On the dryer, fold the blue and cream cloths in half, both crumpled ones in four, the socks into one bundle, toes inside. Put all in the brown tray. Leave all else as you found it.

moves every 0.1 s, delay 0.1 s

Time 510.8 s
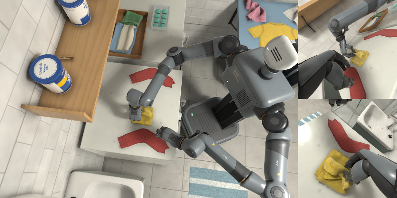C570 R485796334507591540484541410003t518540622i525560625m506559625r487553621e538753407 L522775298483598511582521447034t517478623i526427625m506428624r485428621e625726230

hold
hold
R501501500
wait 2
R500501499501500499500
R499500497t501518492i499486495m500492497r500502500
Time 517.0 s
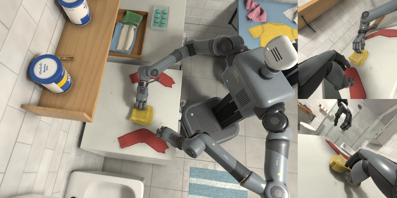C570 R491803345493588452488452413007t518540620i525563624m506563624r486561621e569780437 L522775299483598511582521447034t517478623i526427625m506428624r485428621e625726230

R500502503487500502500t501508498
R500501501493500501500t501506499i499491498r500498500
R500501500t501504499i499492498
R500501500500500500500t500503500i499493498r500498500
R500501500t501511496i499488496m500494498
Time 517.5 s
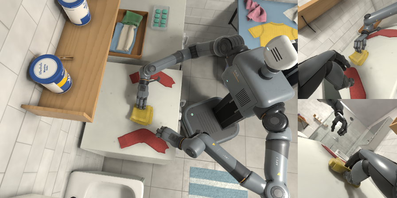C570 R491803345491577437489437423006t518540621i525562625m506563624r486558621e574784435 L522775299483598511582521447034t517478623i526427625m506428624r485428621e625726230

Rt503520491i499483494m500491497
Rt503521490i499483493r500499500
Ri499483493r500498500
Rt503521490m500491496
Ri499483493
Rt503521490
hold
Ri499482493
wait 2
R500495500r500499499
R500488499499501500500e498496506
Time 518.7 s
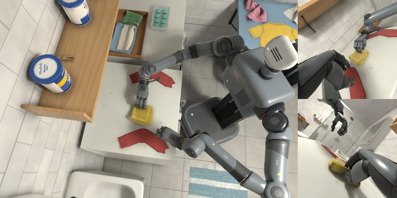C570 R491803345491578438489437423004t517541621i525561625m506561624r487556622e574784435 L522775299483598511582521447034t517478623i526427625m506428624r485428621e626726230

R500484499t503522490
R500483500500501500500
R499482500499501500500m500490496
R500482500499501500500r500499500
R500482500499501500500
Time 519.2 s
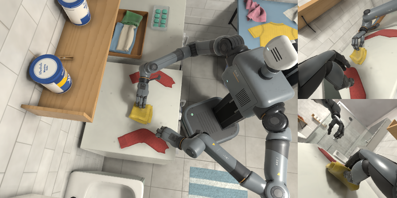C570 R491795345490577437488436424003t517542621i525561625m506561624r487555621e572782438 L522775299483598511582521447034t517478623i526427625m506428624r485428621e625726230

R499481501499502500500
R499478503500505500500
R499475505500509501500
R500473508499510501500
R499472510499510500500
